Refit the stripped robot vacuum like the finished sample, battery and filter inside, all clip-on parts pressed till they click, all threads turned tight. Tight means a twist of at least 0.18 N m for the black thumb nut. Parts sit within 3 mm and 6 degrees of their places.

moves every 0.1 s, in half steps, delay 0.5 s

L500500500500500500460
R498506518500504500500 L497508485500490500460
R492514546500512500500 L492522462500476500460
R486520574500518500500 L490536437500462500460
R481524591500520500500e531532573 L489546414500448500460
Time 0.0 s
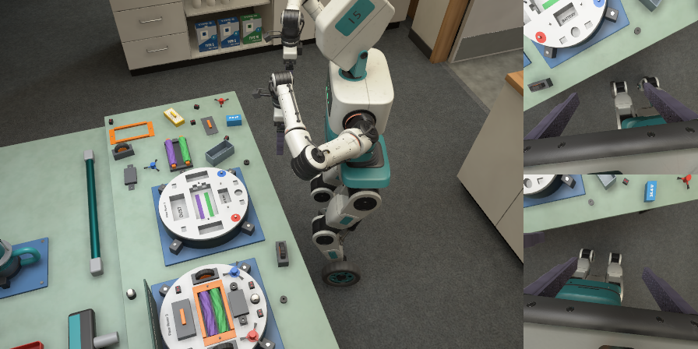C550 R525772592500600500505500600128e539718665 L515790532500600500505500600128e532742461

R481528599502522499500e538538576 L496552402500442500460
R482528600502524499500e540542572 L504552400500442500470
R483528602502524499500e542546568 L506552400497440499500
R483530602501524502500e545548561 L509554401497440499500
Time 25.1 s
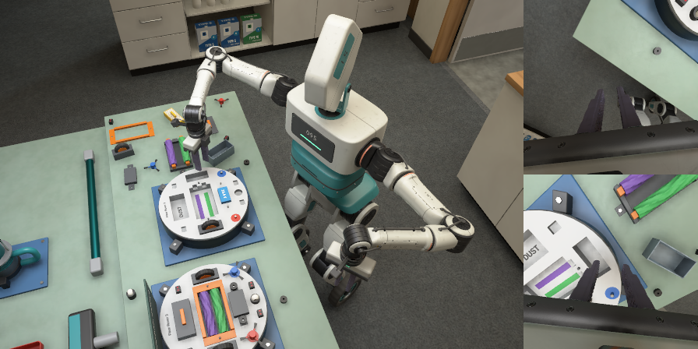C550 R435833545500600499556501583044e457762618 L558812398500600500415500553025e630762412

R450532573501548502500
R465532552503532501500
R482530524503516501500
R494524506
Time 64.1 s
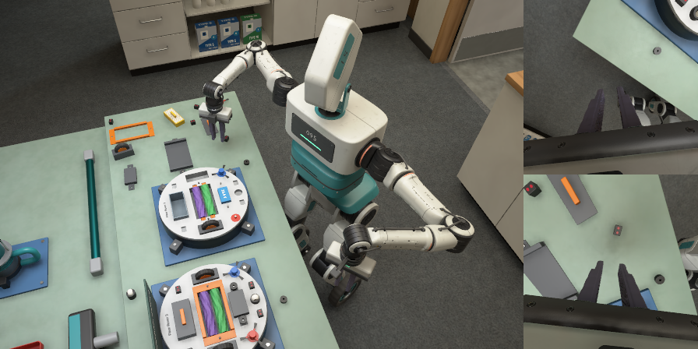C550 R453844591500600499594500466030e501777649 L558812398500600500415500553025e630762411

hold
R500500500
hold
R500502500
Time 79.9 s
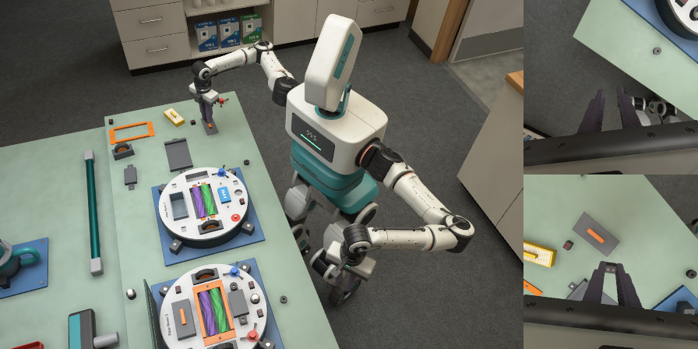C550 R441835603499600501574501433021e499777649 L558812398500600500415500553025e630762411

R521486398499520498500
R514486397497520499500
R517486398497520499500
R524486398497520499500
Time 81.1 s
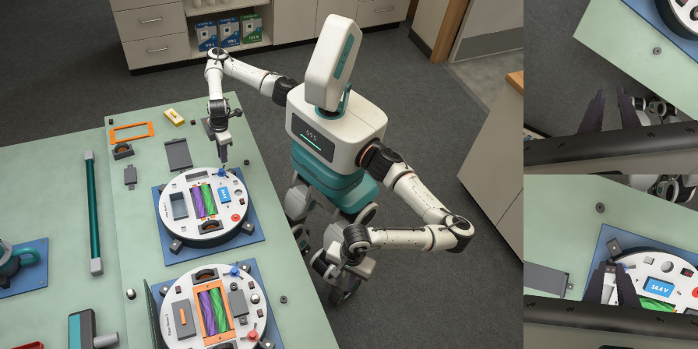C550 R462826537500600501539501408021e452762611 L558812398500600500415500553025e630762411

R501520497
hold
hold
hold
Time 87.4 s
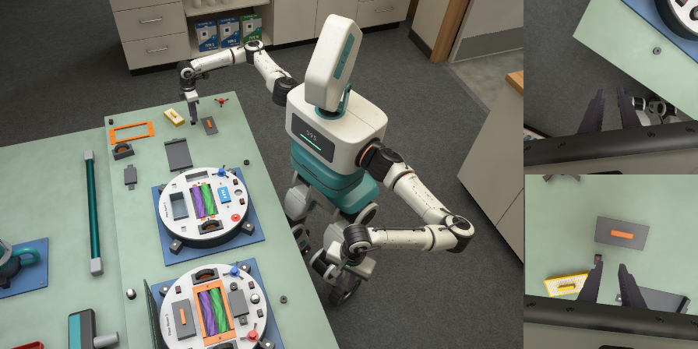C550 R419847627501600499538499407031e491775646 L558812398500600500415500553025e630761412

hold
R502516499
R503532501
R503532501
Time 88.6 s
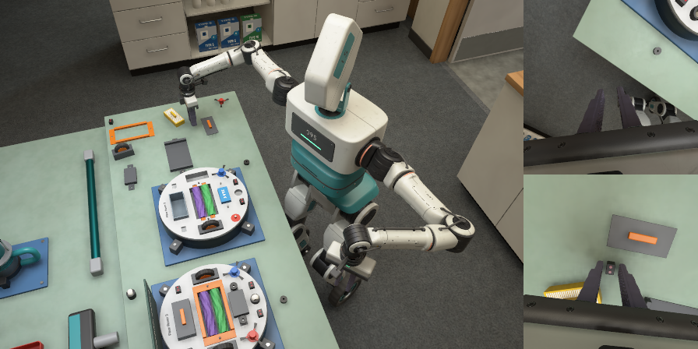C550 R418858629500600500538500407031e490775646 L558812398500600500415500553025e630761412

hold
hold
R500496500
R500482500
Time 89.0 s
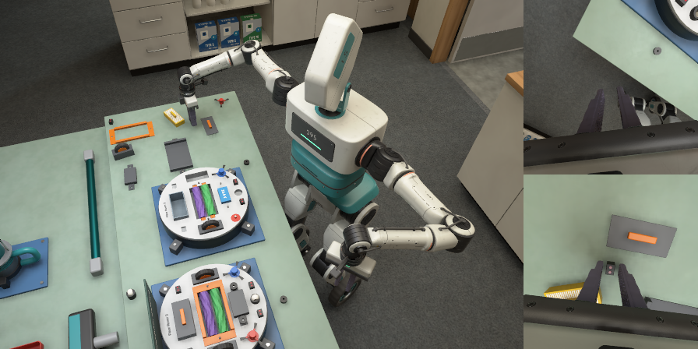C550 R418858629500600500537500407015e490775646 L558812398500600500415500553025e630761412

R500466500
R500450500e507504503
R500440500e504502502
R500450500e500502500
R502468499
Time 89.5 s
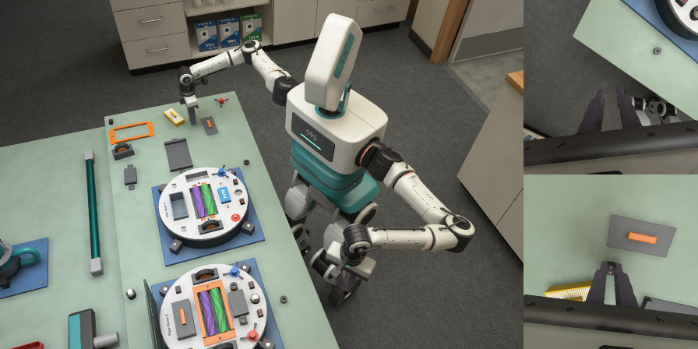C550 R418857629500600500537500407015e490774646 L558812398500600500415500553025e630761412

R500486500
hold
R500500500
hold
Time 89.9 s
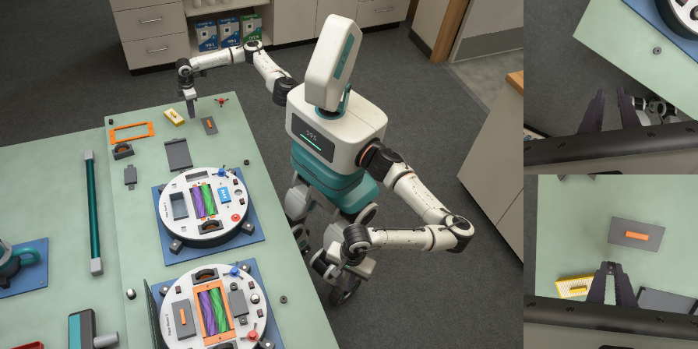C550 R418845629500600500537500407015e491775646 L558812398500600500415500553025e630762411

R499498496500498500500
R502496470500492500500
R503492438500484500500
R503488414500478500500
R504486400500474500500
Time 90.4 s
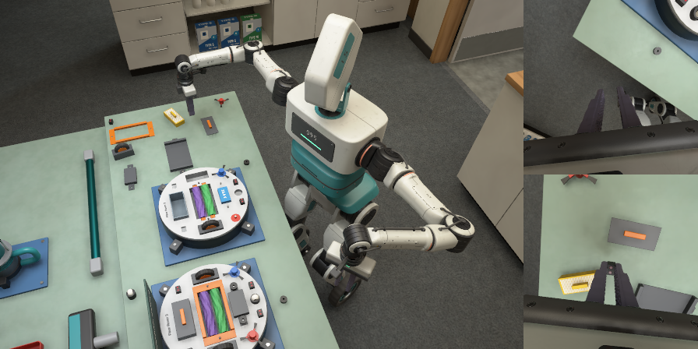C550 R418843629500600500537500407015e491775646 L558812398500600500415500553025e630761411

R505486394499472498500
R506486393499472498500e456496476
R505484394499472498500
R505484394500472500500
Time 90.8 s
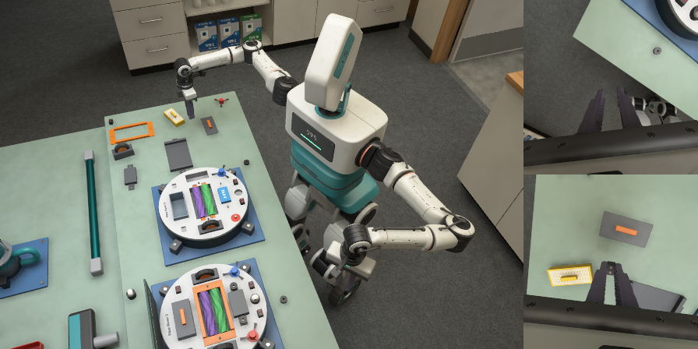C550 R418842617500600500547501412015e488774645 L558812398500600500415500553025e630761411

R505484394500472500500
R505486394497472499500
R505486394497472499500
R505486394500472500500
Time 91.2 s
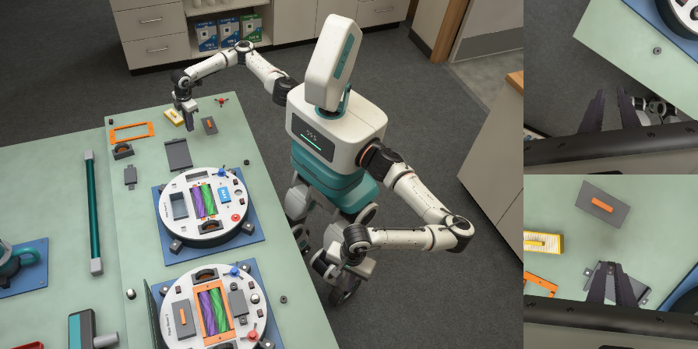C550 R420839597500600501563501422015e481772642 L558812398500600500415500553025e630762411

R505484394500474500500
R503484395497474499500e451476432
R506486396497472499500e453476428
R503484395498472501500
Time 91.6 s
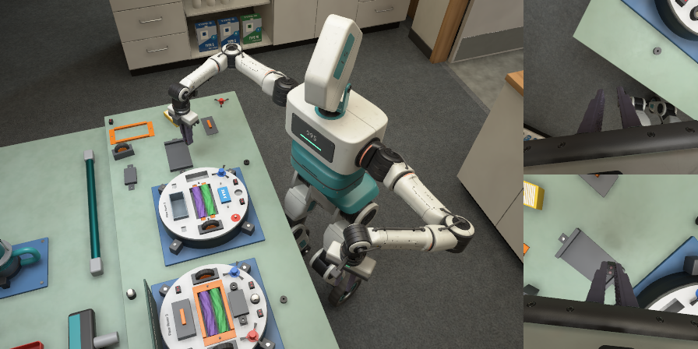C550 R421835570500600500580500440015e466769630 L558812398500600500415500553025e630762411

R505488394500472500500
R505486394498472501500
R505486394498472501500
R505488394498472501500
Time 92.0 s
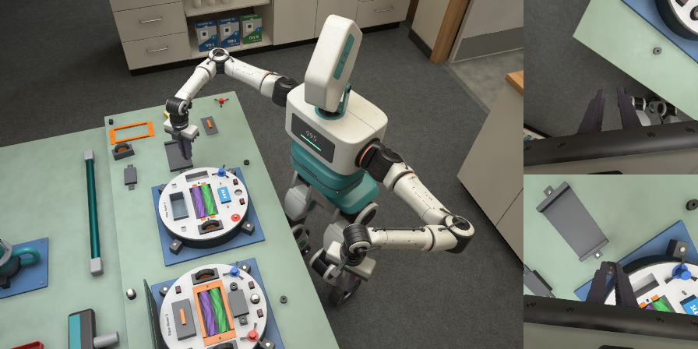C550 R422832546500600500591500458015e454764614 L558812398500600500415500553025e630762411

R505494394498472501500
R505496394498472501500
R505498394500472500500e499490396
R505500394500472500500
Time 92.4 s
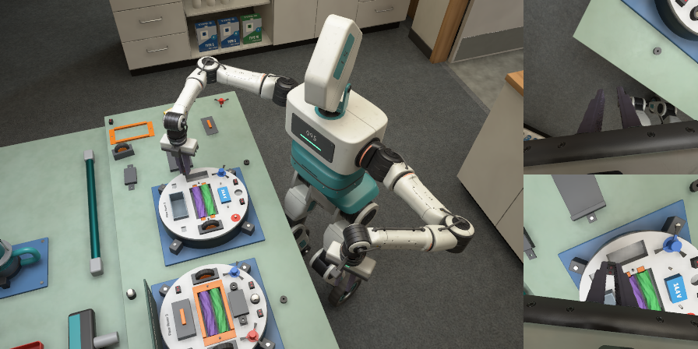C550 R423828523500600501598500479015e446761594 L558812398500600500415500553025e630762411

R504500392498474501500
R505502394498474501500
R503512402498474501500
R503522417497478502500
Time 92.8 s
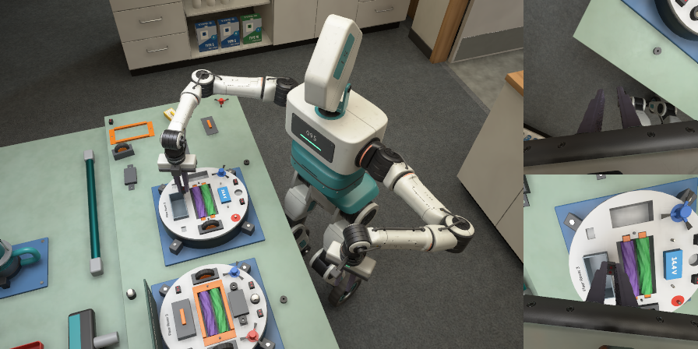C550 R424827502500600501600500498015e444760577 L558812398500600500415500553025e630762411

R500530450497486502500
R499530479
R497520495
R499506498500500500500
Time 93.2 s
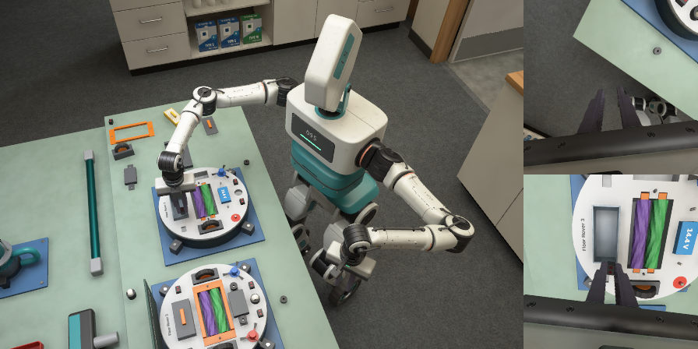C550 R426829476501600501598499521015e449761546 L558812398500600500415500553025e630762411

hold
R501500502
hold
hold
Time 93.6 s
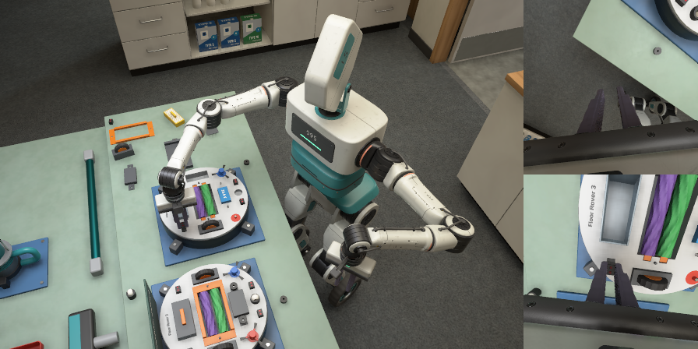C550 R426834469500600500596500527015e452764539 L558812399500600500415500553025e630762411

R501506502
R499512503
R499516503
R500518500
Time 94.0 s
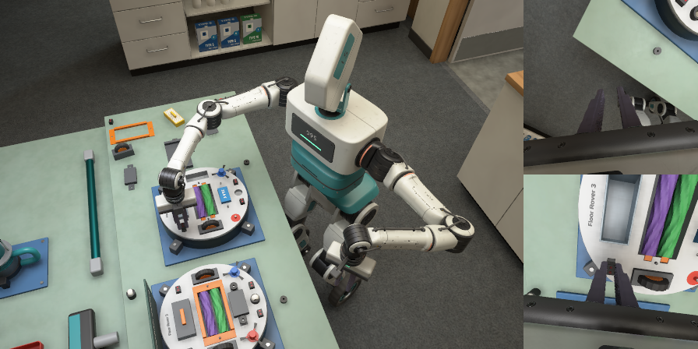C550 R426834469500600500596500527015e452764539 L558812398500600500415500553025e630762411

R500516500
R500512500
R500508500
hold
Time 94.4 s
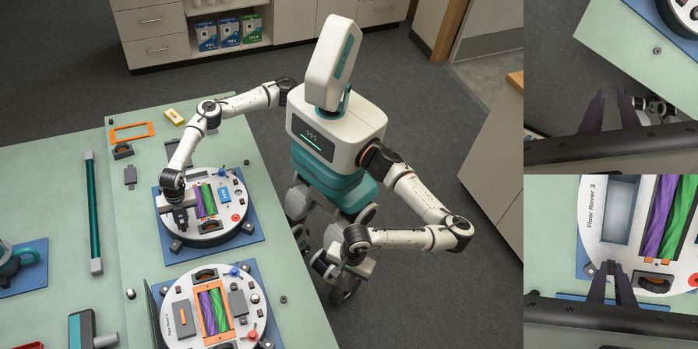C550 R426837469500600500596500527015e452765540 L558812398500600500415500553025e630762411

hold
R500512500
R500522500
R500528500
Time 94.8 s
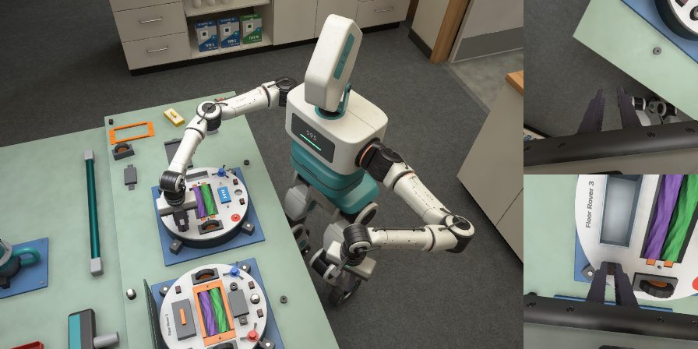C550 R426839469500600500596500527015e452767540 L558812399500600500415500553025e630762411

R501532502
R501534502
R501532502
R501520502
R501506502
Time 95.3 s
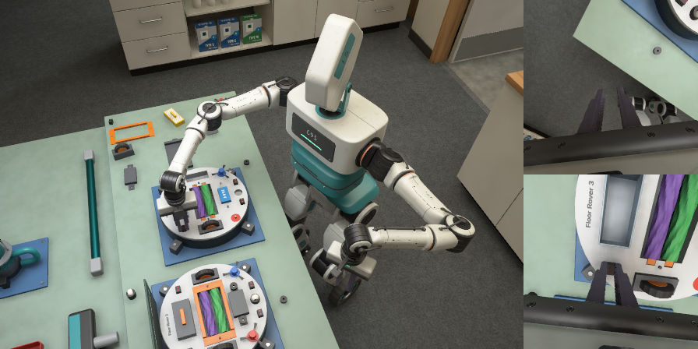C550 R426839469500600500596500527015e452767539 L558812399500600500415500553025e630762411

R501500502
R500496500
hold
hold
R500498500500500500510
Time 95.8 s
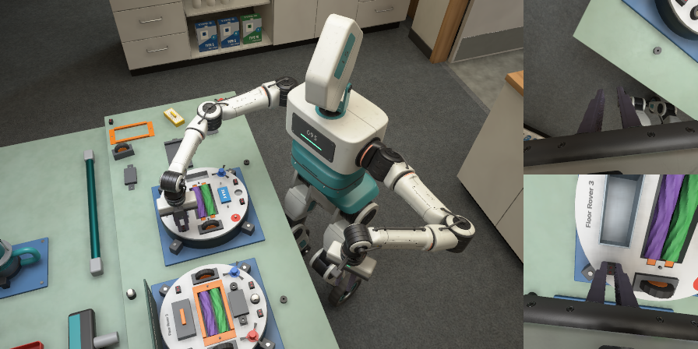C550 R426839469500600500596500527015e452767540 L558812398500600500415500553025e630762411

R501500502500500500507
hold
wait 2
R500496500
R497472507500498500500
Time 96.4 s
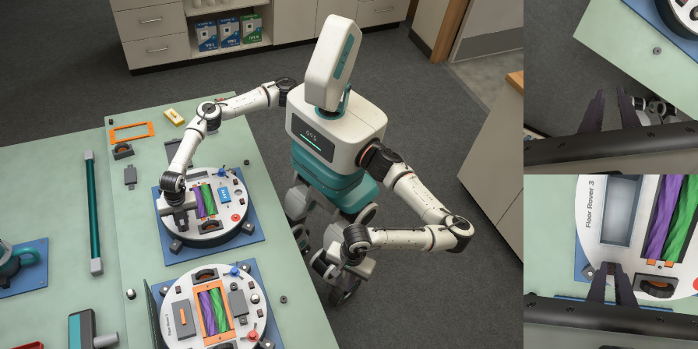C550 R426839469500600500596500527015e451767540 L558812398500600500415500553025e630762411

R497450521
R490456557500496500500
R483476590500494500503
R481492606500494500500
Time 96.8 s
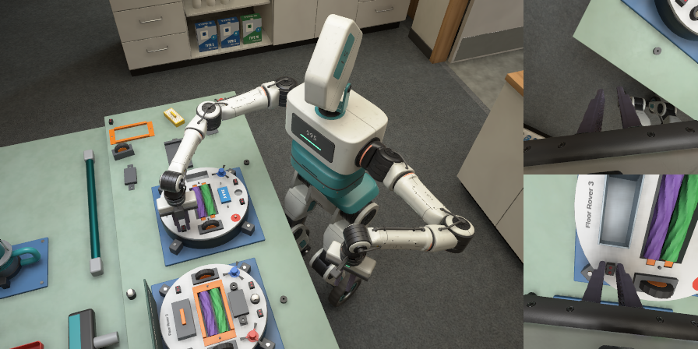C550 R426839469500600500596500527022e451767540 L558812398500600500415500553025e630762411

R480498609502492499500
R480500609502492499500
R480500609502492499500
R480502609502492499500e504496598
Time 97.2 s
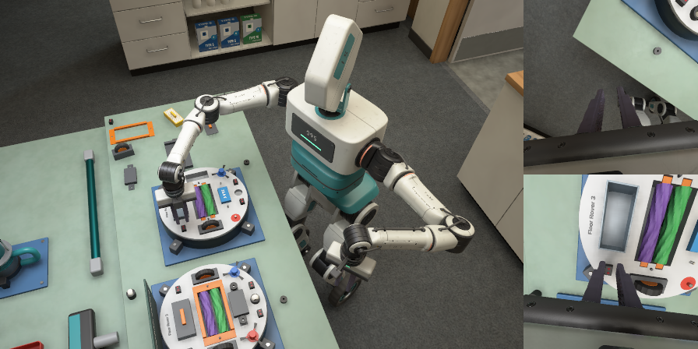C550 R424831478500600500595500530022e447762553 L558812398500600500415500553025e630762411

R481504606501492497500
R481506606501494497500
R479510607502494499500
R479512607502492499500
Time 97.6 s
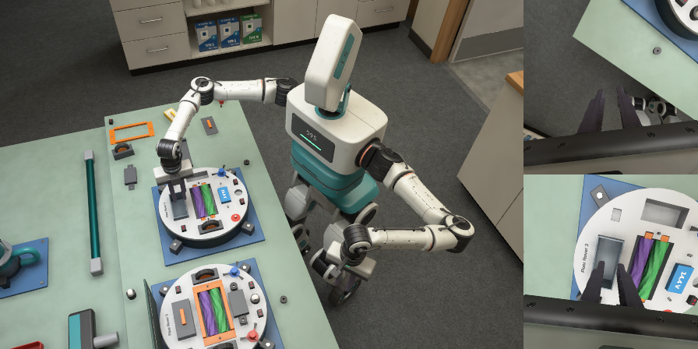C550 R420830502499600500594501535025e443762577 L558812398500600500415500553025e630762411

R482512607502492499500
R482510607501492502500
R481510606501494502500
R479510607502494499500
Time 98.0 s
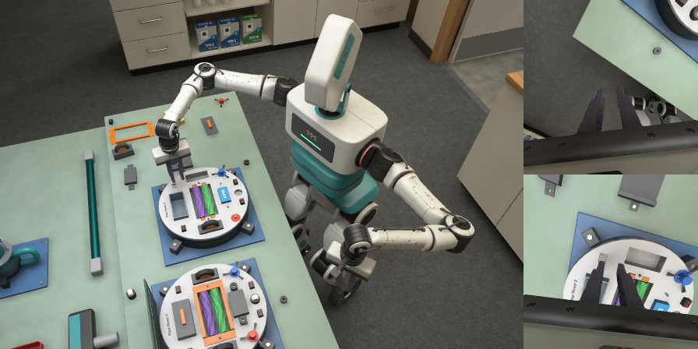C550 R415831526500600499591500540025e447763597 L558812398500600500415500553025e630762411

R479510607502492499500
R481510606502492499500
R481510606500494500500
R479510607500494500500
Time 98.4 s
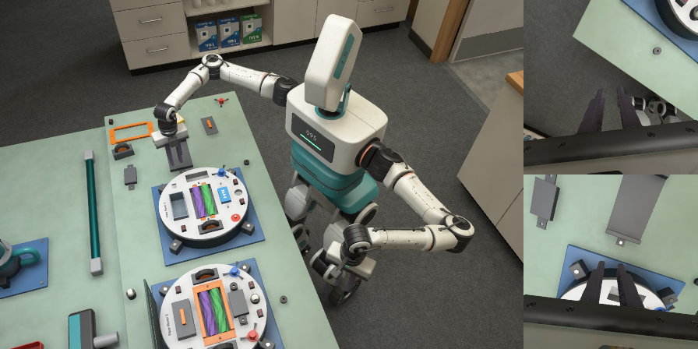C550 R411833550499600500589501546025e454766614 L558812398500600500415500553025e630762412

R479510607503492501500
R479510607503492501500
R481510606500492500500
R481512606500492500500
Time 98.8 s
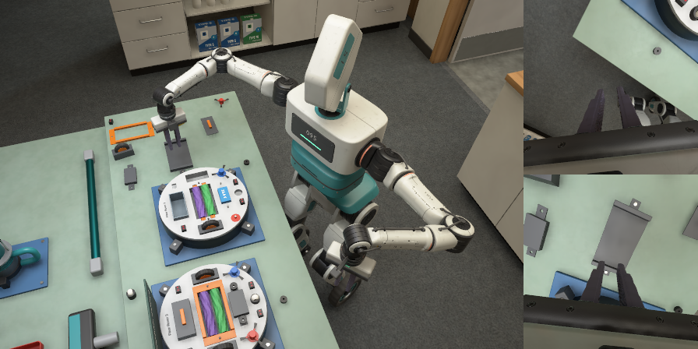C550 R407835571500600500586500551025e460768624 L558812398500600500415500553025e630762411

R479510607501492502500
R479510607501492502500
R481512606503494501500
R481514599503494501500
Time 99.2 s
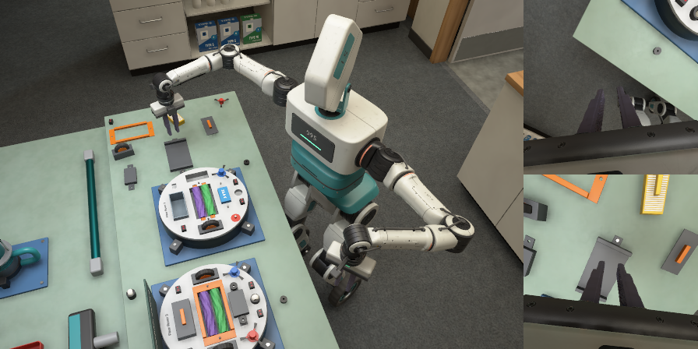C550 R402838598500600500583500556025e469769633 L558812398500600500415500553025e630762411

R482520586501494502500
R488526555501496502500
R495528525
R497518507
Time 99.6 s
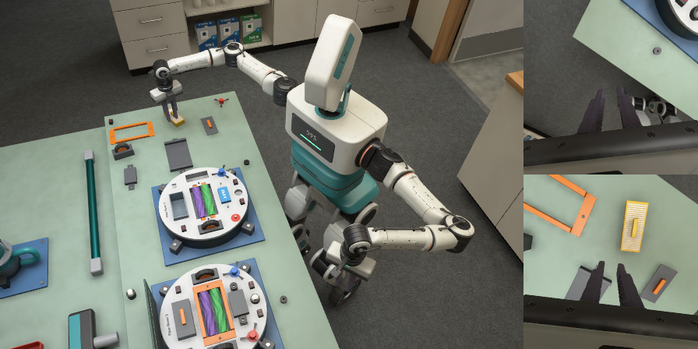C550 R397840622500600499580500561025e471770634 L558812398500600500415500553025e630762412

hold
hold
hold
R502520499
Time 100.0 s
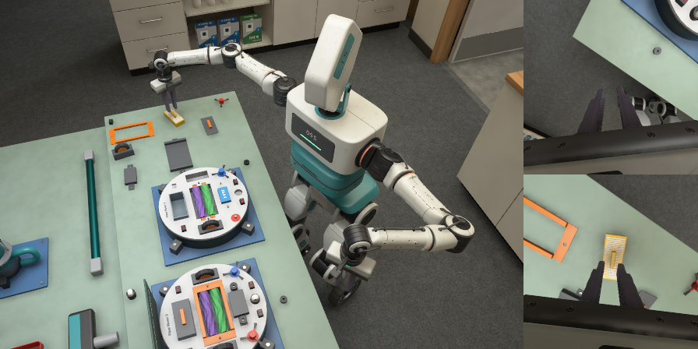C550 R394845637500600500578500563025e469770632 L558812399500600500415500553025e630762412

R504538499
R503538501499498498500
R500526500
R500514500500500500500
